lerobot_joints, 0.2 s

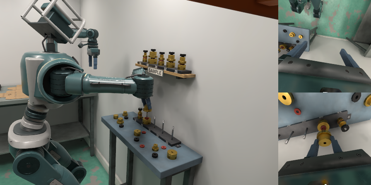R joints 89 28 -89 97 -109 82 -114, 529 -79 124, 34 3 -94, -7 100 0, 39. L joints -3 123 31 123 132 -92 44, 303 286 313, 0 0 -100, 0 100 0, 110. Torso joints 346. Base. Camera -48 -1029 494, 46 85 -25, 88 -47 6
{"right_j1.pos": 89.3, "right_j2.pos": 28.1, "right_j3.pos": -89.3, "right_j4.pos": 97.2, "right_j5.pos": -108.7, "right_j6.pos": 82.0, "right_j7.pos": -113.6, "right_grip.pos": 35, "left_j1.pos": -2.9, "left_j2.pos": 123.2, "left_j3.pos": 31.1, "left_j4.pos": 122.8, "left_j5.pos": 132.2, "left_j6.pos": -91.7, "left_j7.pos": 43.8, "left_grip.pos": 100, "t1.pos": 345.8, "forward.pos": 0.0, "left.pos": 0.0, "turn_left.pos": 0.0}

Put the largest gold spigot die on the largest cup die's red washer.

{"right_j1.pos": 87.3, "right_j2.pos": 28.2, "right_j3.pos": -90.6, "right_j4.pos": 97.1, "right_j5.pos": -110.9, "right_j6.pos": 80.1, "right_j7.pos": -112.9, "right_grip.pos": 1, "left_j1.pos": -2.9, "left_j2.pos": 123.3, "left_j3.pos": 31.1, "left_j4.pos": 122.8, "left_j5.pos": 132.2, "left_j6.pos": -91.7, "left_j7.pos": 43.8, "left_grip.pos": 100, "t1.pos": 345.8, "forward.pos": -0.1, "left.pos": 0.0, "turn_left.pos": 0.0}
